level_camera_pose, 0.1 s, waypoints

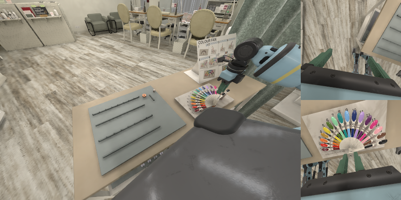R 376 355 401, 2 100 -1, 86 -1 51, 19. L -403 185 -25, 0 100 0, 79 0 61, 110. Base. Head -37 47. Camera 485, 0 73 68, 100 0 0
R594589350502600499586499551019 L399546244500600500579500561110 B500500500 E500500

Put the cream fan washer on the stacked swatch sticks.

R595592348502600499587498550000 E504499
